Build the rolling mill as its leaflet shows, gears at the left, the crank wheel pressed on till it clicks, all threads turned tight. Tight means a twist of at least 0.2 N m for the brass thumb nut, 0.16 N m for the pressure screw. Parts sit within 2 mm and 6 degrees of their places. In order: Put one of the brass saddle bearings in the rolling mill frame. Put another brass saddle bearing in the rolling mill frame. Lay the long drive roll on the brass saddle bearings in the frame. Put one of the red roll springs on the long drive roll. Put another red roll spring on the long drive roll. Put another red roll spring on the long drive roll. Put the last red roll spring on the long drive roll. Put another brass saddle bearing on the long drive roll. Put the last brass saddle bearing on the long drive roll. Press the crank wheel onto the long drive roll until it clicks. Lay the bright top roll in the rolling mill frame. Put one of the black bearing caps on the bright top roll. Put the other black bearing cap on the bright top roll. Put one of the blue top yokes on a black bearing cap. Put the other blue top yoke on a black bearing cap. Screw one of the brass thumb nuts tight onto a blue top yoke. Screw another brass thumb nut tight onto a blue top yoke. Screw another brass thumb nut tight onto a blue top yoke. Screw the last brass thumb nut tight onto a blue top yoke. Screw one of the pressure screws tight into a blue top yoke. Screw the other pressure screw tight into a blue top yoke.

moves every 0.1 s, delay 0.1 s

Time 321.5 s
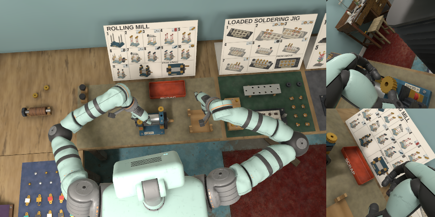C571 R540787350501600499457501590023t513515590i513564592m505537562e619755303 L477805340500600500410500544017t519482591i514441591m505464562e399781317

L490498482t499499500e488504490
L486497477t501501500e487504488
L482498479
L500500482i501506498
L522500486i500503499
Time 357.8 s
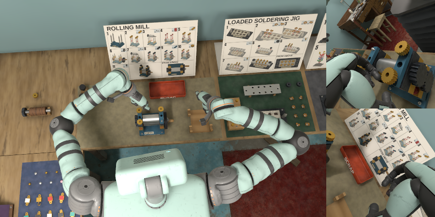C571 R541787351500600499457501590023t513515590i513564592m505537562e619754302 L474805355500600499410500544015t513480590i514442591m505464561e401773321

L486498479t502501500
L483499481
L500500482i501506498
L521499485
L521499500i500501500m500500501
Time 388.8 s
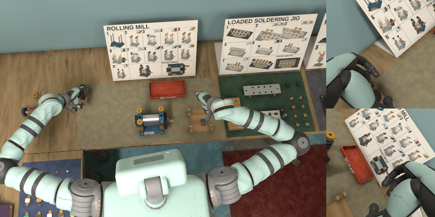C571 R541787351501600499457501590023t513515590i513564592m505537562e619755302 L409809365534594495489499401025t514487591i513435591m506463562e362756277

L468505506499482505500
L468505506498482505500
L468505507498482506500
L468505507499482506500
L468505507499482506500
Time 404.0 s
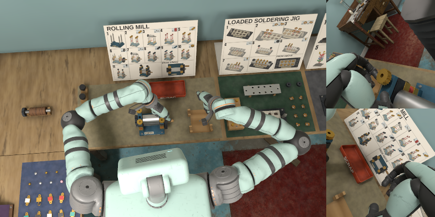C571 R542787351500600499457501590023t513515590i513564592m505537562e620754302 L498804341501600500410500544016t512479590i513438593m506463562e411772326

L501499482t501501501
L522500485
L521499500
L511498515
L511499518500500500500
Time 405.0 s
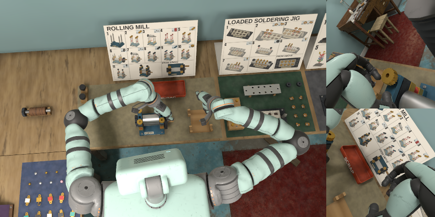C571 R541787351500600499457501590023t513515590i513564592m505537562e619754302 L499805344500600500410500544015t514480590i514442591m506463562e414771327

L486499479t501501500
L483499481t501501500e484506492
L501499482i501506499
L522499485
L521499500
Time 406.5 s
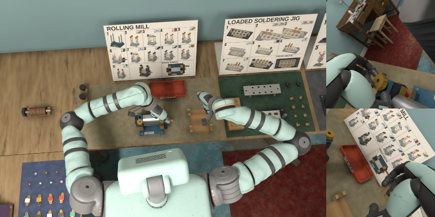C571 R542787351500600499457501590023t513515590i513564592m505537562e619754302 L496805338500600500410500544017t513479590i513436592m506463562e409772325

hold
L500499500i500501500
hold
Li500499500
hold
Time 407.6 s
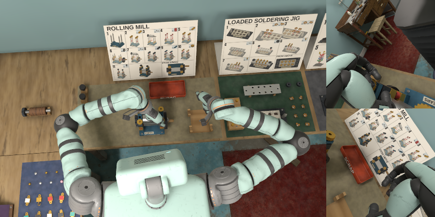C571 R541787351500600499457501590023t513515590i513564592m505537562e619754302 L492805336500600500410500544015t514480590i514441591m506463562e406773323

L508499495
L523499487
L526499491
L514498508
L509498517
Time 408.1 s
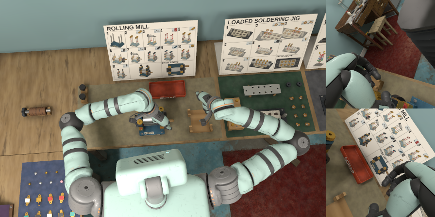C571 R541787351501600499457501590023t513515590i513564592m505537562e619754302 L500805333500600500410500544015t514480590i514441591m506463562e411773326

L513499518
L507499520t491498500
L489500523t487496499
L483500511t488494497
L487499490t496498499
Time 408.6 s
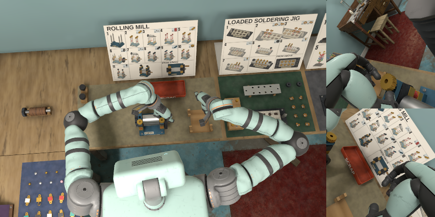C571 R540787351501600499457501590023t513515590i513564592m505537562e619755303 L500805342500600500410501544017t516481591i514441591m506463562e415772327

L488498478t500500499
L482498478t501501501
L489498481t502501500i501505499
L513499482i501506498
L524500492i500502500
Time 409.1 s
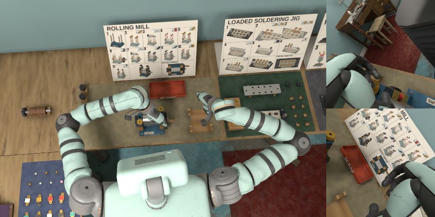C571 R541787350500600499457501590023t513515590i513564592m505537562e619754302 L494804335500600501410500544016t513480591i514440592m506463562e407772324

L516499509
L510498517i500499500
L513499518i500499500
L506499519t493498500
L488500522t488495499
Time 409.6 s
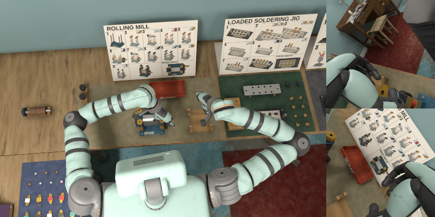C571 R540786350501600500457501590023t513515590i513564592m505537562e619754302 L502804337500600500410500544019t527484591i514442591m506463562e416772327

L482500512t490494498
L487499491t495498499
L489498478t498500500
L482498477e483506492
L489498480i501505499
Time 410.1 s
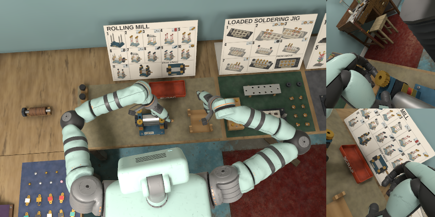C571 R542787351500600499457501590023t513515590i513564592m505537562e620754302 L497805339500600500410500544017t513479590i513437593m506463562e410772325

L513499482i501506498
L524500492i500502500
L516500509
L510498517i500499500
L514498517
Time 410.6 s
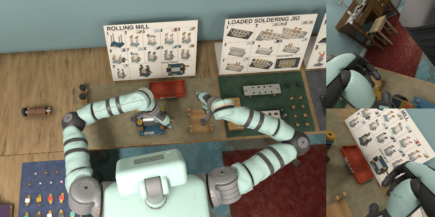C571 R541787351500600499457501590023t513515590i513564592m505537562e619754302 L501805335500600500410500544016t517481591i514442592m506463562e413773326

L507499518t495497499
L490499519t492493497
L482499508t493494497
L486498489t497498499
L488498479t499500500
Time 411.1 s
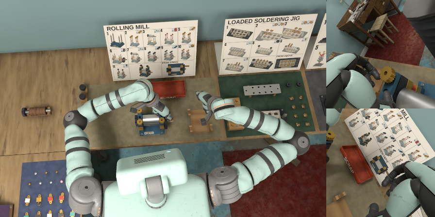C571 R541787351500600499457501590023t513515590i513564592m505537562e619754302 L499805343500600500410500544015t515480590i514441591m506463562e413772326

L482499479
L490499482i501505499
L513499482i501506499
L524499491i500502500
L516499509i499500500
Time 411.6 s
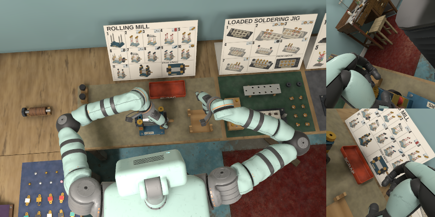C571 R540787350501600499457501590023t513515590i513564592m505537562e619754302 L497805333500600500410500544015t514480590i514442591m506463562e409773325

L510499517
L513499518i500499500
L507499520t493499500
L488500523t488496499
L482500512t489495498
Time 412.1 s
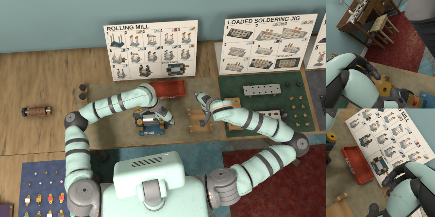C571 R540786350501600500456501590023t513515590i513564592m505537562e619755303 L501805339500600500410500543019t524484592i514441591m506463562e416772327

L488499491t495498499
L489498478t498499500
L482498477
L489499480t501500500i501505499
L513499482t501501500i501506499
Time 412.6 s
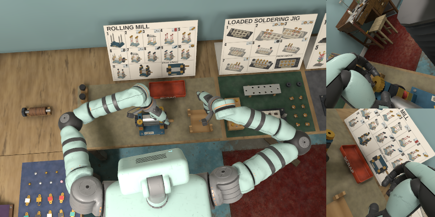C571 R542787351500600499457501590023t513515590i513564592m505537562e619754302 L495805337500600500410500544017t513479590i513437593m506463562e408773324

L524499492i500502500
L516499509
L510499517i500499500
L513499518t496499500
L515499514t493497499
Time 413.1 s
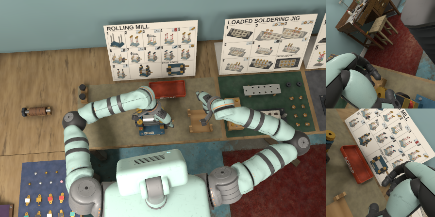C571 R541787350500600499457501590023t513515590i513564592m505537562e619754302 L501805336500600500410500544017t522483591i514442592m506463562e414772326

L513500508t489494498
Lt491492496
Lt494493496
Lt498497499
Lt501500501
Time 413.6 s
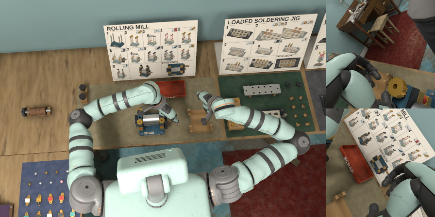C571 R542787351500600499457501590023t513515590i513564592m505537562e619754302 L506805341500600500410500544014t513479590i514441592m506463562e419772328

Lt502502501
L497499501
L497499500
L497498499t502502501
hold
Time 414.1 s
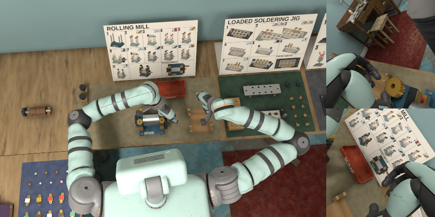C571 R541787351500600499457501590023t513515590i513564592m505537562e619754302 L505805341500600500410500544014t513479590i514441592m506463562e418772328

hold
hold
L490498503t501502500i499499500
L483497506t501506500i499496500
L487497504t500506500
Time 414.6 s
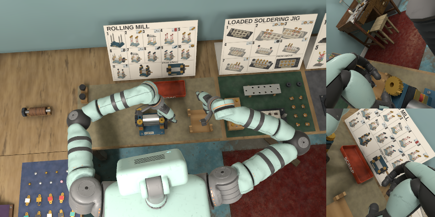C571 R541787351500600499457501590023t513515590i513564592m505537562e619754302 L503805341500600500410500544016t514480591i514441592m506463562e417772327

L495498501500499500500t499503500
L498499498499495501500
L498499496497490501500i500499500
L498498494495486501500e493503496
L496498494494484501500
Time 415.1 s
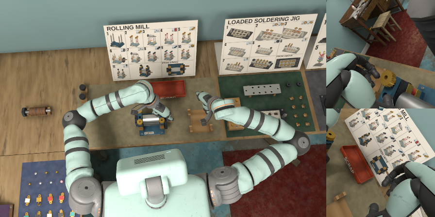C571 R541787351500600499457501590023t513515590i513564592m505537562e619754302 L500805342499600498407500537022t514485591i513437592m506463562e413771326

L496498494494483501500
L497499494494483501500
L497499495494483501500
L497499496494483500500
L498499497494483500500
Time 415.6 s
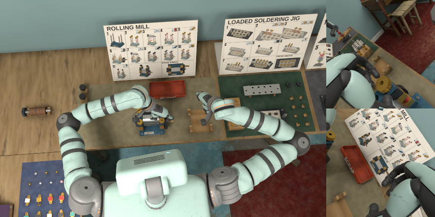C571 R541787351500600499457501590023t513515590i513564592m505537562e619754302 L498805339500599486400501505022t514485591i514437592m506463562e407771324

L498499498494483499500
L498498499494483498500
L499499499494483498500
L499499499494483499500
L499499499494484499500
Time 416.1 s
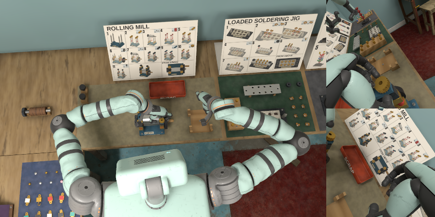C571 R541787351500600499457501590023t513515590i513564592m505537562e619754302 L498805338509597476404501472022t514485591i514437592m506463562e402771322

L499499499495484498500
L498499499495483497500
L498498499495483496500
L498499499495483496500
L499499499496483496500e494510494
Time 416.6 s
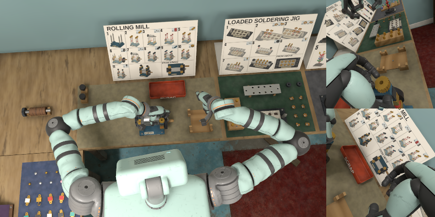C571 R541787351500600499457501590023t513515590i513564592m505537562e619754302 L498804338522593470418501443022t514485591i514437592m506463562e398772320

L499499498496483496500
L499499498496483496500
L499498498496485496500
L499499499497488496500
L499499499498491497500
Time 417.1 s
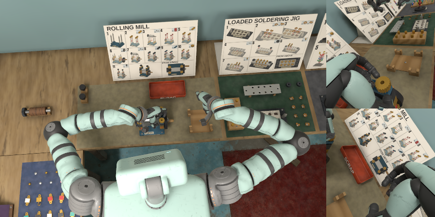C571 R541787351500600499457501590023t513515590i513564592m505537562e619754302 L498804338538588472440501420022t514485591i514437592m506463562e395776316

hold
L500499499500499500500
hold
hold
hold
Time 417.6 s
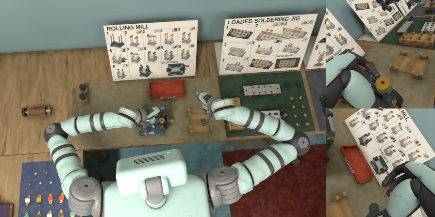C571 R541787351500600499457501590023t513515590i513564592m505537562e619754302 L499804338542587474447500415022t514485591i514437592m506463562e395778315

hold
L500498498
L502499498
L503499499
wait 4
L499499499499499500500t500497500i500503500
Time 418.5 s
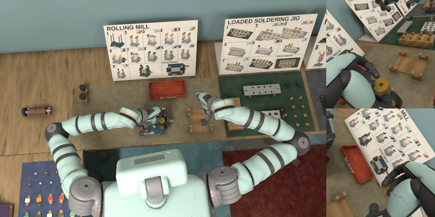C571 R541787351500600499457501590023t513515590i513564592m505537562e619754302 L499805338542587474447500415022t514485591i514437592m506463562e396778316

Lt501495500i501505500
L499499499500500500500i501505500
Li501505500
Lt500498500i500505500
Lt500498500i500505500
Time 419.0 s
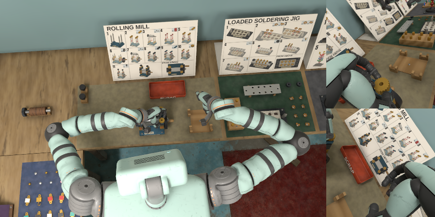C571 R541787351500600499457501590023t513515590i513564592m505537562e619754302 L499805338542587473447500415015t514480591i515443592m506463562e396778316

Lt500498500i500500499
Lt500497500i500499500
Lt500497498i501505498
Lt501489495i503515494m500500498
Lt501485493i503518491m500500497
Lt501485493i503518490
L500498498500501500500t502482492i501519489m500500497
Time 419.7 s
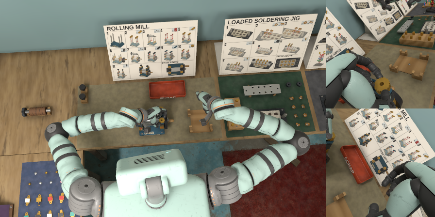C571 R541787351500600499457501590023t513515590i513564592m505537562e619754302 L499805338542587473448499415010t514477590i520446592m506463560e396778316

L500498498501507500500t503480491i498520487m500500497
L499499499501513500500t504479489i501521486
L499500499500516500500m500500497
L499500499500517500500
L499499499500517500500
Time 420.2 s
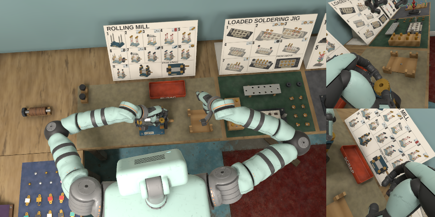C571 R541787351500600499457501590023t513515590i513564592m505537562e619754302 L500804338536587466432500427011t515478591i515446591m506463556e396775317

L499499499500516500500t502478487m500500498
L499499498500516500500
L499499499500516500500
L499499499500516500500m500499499
L499499498500517500500
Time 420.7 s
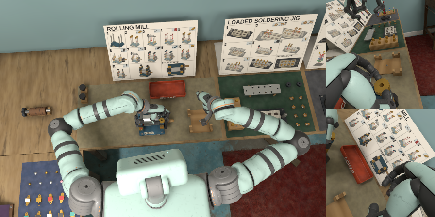C571 R541787351500600499457501590023t513515590i513564592m505537562e619754302 L499804338524587456412500452011t515478592i515446591m506463554e399774320

L499499498500517500500
L499499499500515500500
L499499499500509500500
hold
hold
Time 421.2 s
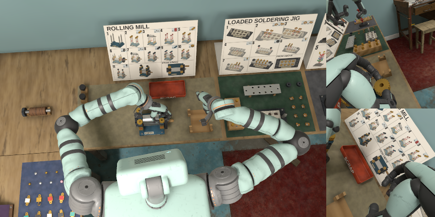C571 R541787351500600499457501590023t513515590i513564592m505537562e619754302 L499805338513586451403500475011t515478592i515446591m506462553e405775322

L499499498500507500500
L499499498500514500500
L499499499500516500500
L499499499500515500500
L499499498500509500500
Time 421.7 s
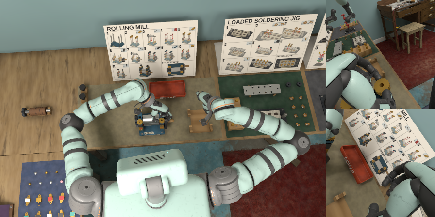C571 R541787351500600499457501590023t513515590i513564592m505537562e619754302 L499805338503586450400501494011t516477592i515446591m506462553e410774324

hold
Lt501478486i504520488m500500499
L498499498501500501500
L499499498501501501500
L499499499500507500500
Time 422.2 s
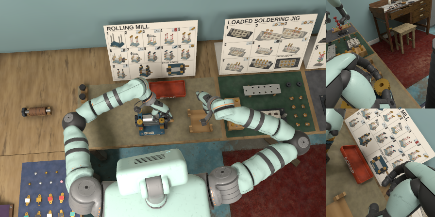C571 R541787351500600499457501590023t513515590i513564592m505537562e619754302 L499805338500587450400500500011t515477592i515445591m506462552e412774325

L499499498500513500500
L500499498500516500500
L500499498500515500500
L499499498501509501500
hold
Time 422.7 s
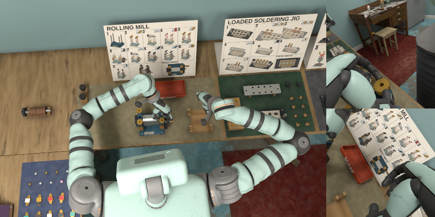C571 R541787351500600499457501590023t513515590i513564592m505537562e619754302 L499805338489586451403501523011t516477592i515445592m506462552e420772328

hold
L499499498500500500500t501482491i503516492
Lt500494497i501506498
L499499499t500501500i501500500
Lt500502500i500499500
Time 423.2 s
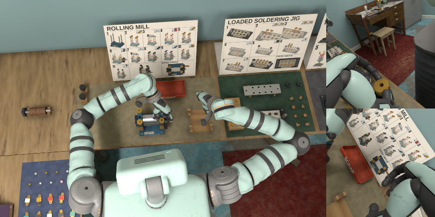C571 R541787351500600499457501590023t513515590i513564592m505537562e619754302 L499804338488586451403500525011t516477592i515445592m506462552e421772328

Lt500502500i500498500
Lt500503500i500497500
Lt499505499i500494500m500500502
Lt498506500i499493500m500501505
Lt498504499m500502506
Lt499501499m500501506
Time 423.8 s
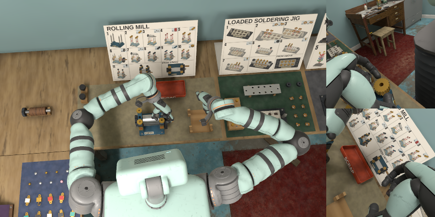C571 R541787351500600499457501590023t513515590i513564592m505537562e619754302 L499805338487586451403500525021t515484591i514438592m506463555e421772328

L499498498500499500500i499500500m500500505
L499498499500492500500
L498499499500485500500m500499502
L497499499500482500500
L498499499500482500500
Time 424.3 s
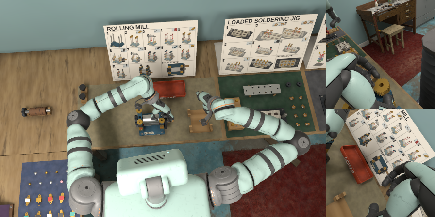C571 R541787351500600499457501590023t513515590i513564592m505537562e619754302 L499805337495586450400499510022t514485590i513437592m506463562e417773327

L499499499500482499500
L499498499500482499500m500500501
L498498499500482500500
L498499498500481500500
L498499498500481500500
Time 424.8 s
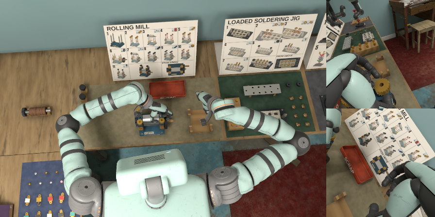C571 R541787351500600499457501590023t513515590i513564592m505537562e619754302 L499804338512587451403499475022t514484590i513437592m506463563e406774323

L498499499500482500500
L499499499500482499500
L499498498500482499500
L499498498500482500500
L499499499500482500500
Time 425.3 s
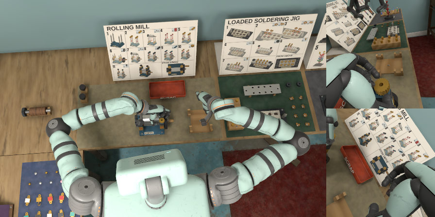C571 R541787351500600499457501590023t513515590i513564592m505537562e619754302 L499805338529586459418500443022t514484590i513437592m506463563e398773319

L499499499500482500500
L498499498500482500500e496505496
L499499498500482500500
L499499498500483500500
L499498498500490500500
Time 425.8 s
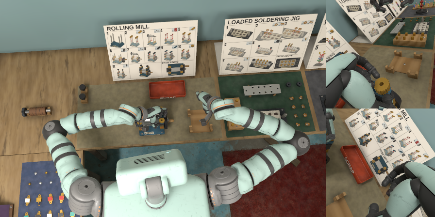C571 R541787351500600499457501590023t513515590i513564592m505537562e619755302 L499805338541586471442500418022t514484590i513437592m506463563e395774317

L500498499
L500499499500499500500
Lt500497500i501503500
Lt500495500i501505500
Li501505500
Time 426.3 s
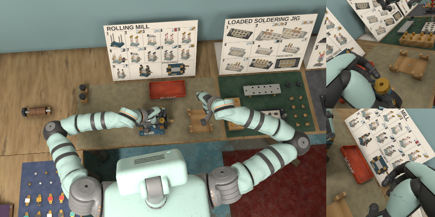C571 R541787351500600499457501590023t513515590i513564592m505537562e619754302 L499805338543586473448500415020t514483590i514438592m506463563e395775317

Li500505500
Lt500498500i500505500
Lt500498500i500505500
Lt500498500i500500499
Lt500501500i500502499
Lt501493497i502510495m500500498
Lt502484493i504518491m500500497
L499499499501502500500t503478489i505522486
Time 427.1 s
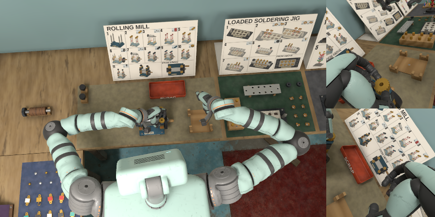C571 R541787351500600499457501590023t513515590i513564592m505537562e619754302 L499805338543586473448500415012t514478590i514444592m506463562e395775317

L499499498501507500500m500500497
L499499498500513500500t502478489i505523486m500500497
L500499498500516500500
L500499498500517500500t501478488m500500497
L500499498500517500500i505523485
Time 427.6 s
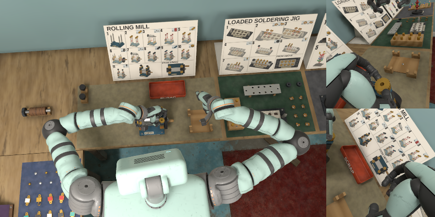C571 R541787351500600499457501590023t513515590i513564592m505537562e619754302 L499805338538587467434500425011t516477591i514445592m506463558e395772318

L500499498500517500500
L500499498500516500500m500500498
L500499497500516500500
L500499497500517500500
L501498497500518500500m500499498
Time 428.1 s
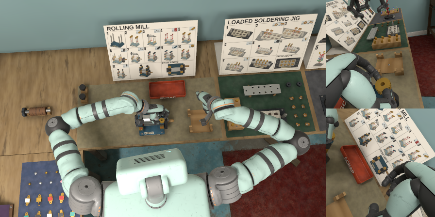C571 R541787351500600499457501590023t513515590i513564592m505537562e619754302 L499805338526586457414500448011t517477591i514445592m506463554e398771320

L500498497501517500500
L500498497501516499500
L500498496500510499500
L499498496500504500500
Lt498478486
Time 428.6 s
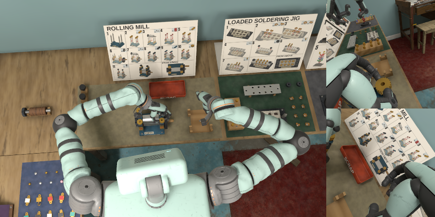C571 R541787351500600499457501590023t513515590i513564592m505537562e619754302 L499805338514586452404501473011t518477592i515446592m506462553e404773323

hold
L499498496500502500500
L500498496500508500500
L500498496500514500500
L500498496500517500500
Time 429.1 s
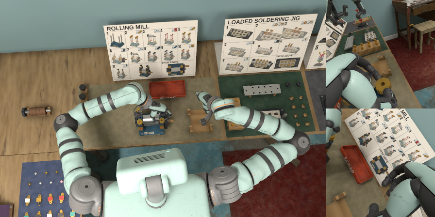C571 R541787351500600499457501590023t513515590i513564592m505537562e619754302 L499805338511586451402500478011t518477592i515446592m506462553e406773324

L500498496501517500500
L499498496501511500500
Lt497478486
hold
hold
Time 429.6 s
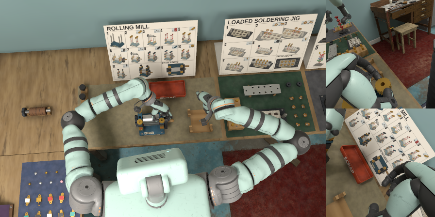C571 R541787351500600499457501590023t513515590i513564592m505537562e619754302 L499805338501586450400500499011t518477592i514446592m506462553e411772326

L499498496500508500500
L499498496500515500500
L500498497501518500500
L499498497501517500500
L499498496500511500500t496478485
